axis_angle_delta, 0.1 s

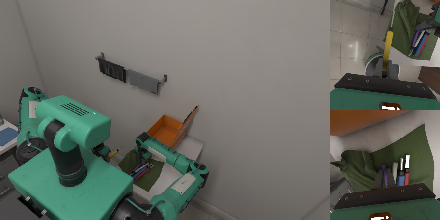R 525 52 18, 0 0 -100, -13 -99 0, 12. L 375 207 95, 19 -21 -96, 0 -98 21, 15. Base. Camera -138 -368 1063, 72 33 -61, 49 -87 10

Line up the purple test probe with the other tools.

right position: 0.0 0.0 0.2; gripper: 0.8
left position: 0.0 0.0 0.0; rotation: -0.79 -0.60 -0.11 0.1; gripper: 0.9
base: 0.0 0.0 0.0
